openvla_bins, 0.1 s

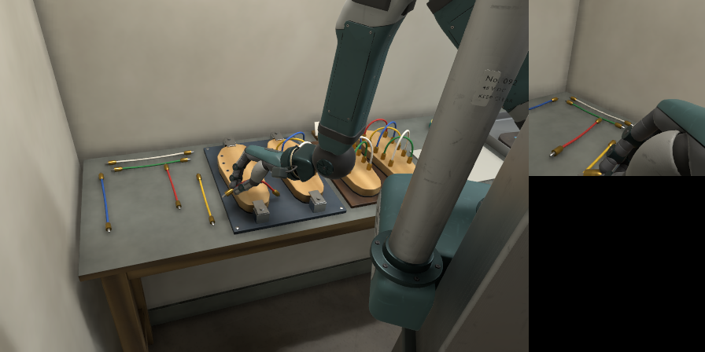R -59 21 843, -59 67 45, -44 -74 52, 0, tips 16 38 125, 21 51 124, 4 51 123. Base. Camera 612, 6 -79 -61

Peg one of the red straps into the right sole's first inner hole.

135 115 121 125 135 117 0 128 128 128 128 128 128 128 128 128 128 128 128
